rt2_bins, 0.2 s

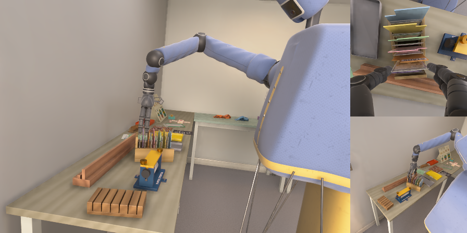R 724 -136 178, 3 1 -100, -32 95 0, 95, tips 0 -52 176, 15 55 178, -15 77 178. Camera 299 844 428, 25 -95 -17, -96 -27 9

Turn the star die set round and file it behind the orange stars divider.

0 127 128 124 128 128 128 101 128 128 128 128 128 128 128 128 128
